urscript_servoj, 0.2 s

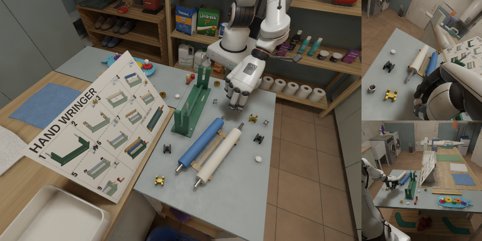R joints -46 5 126 -61 35 75, 474 330 55, 0 1 -100, 100 9 0, 10, tips 20 50 176, 35 82 178, 9 81 177, -14 57 86, -30 57 77. Torso joints 465. Base. Camera 984 503 593, -40 -43 -81, -73 68 0
servoj([-0.8055, 0.0887, 2.1927, -1.0701, 0.6028, 1.3028])
rq_move(236)
set_thumb([0.020, 0.050, 0.176])
set_index([0.035, 0.082, 0.178])
set_middle([0.009, 0.081, 0.177])
set_ring([-0.014, 0.057, 0.086])
set_little([-0.030, 0.057, 0.077])
set_torso([0.465])
set_base([0.000, 0.000, 0.0000])

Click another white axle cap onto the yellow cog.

servoj([-0.7481, 0.0191, 2.1780, -0.9893, 0.6799, 1.1745])
rq_move(255)
set_thumb([0.023, 0.071, 0.169])
set_index([0.032, 0.070, 0.174])
set_middle([0.009, 0.073, 0.173])
set_ring([-0.014, 0.058, 0.083])
set_little([-0.030, 0.058, 0.075])
set_base([0.000, 0.000, 0.0003])
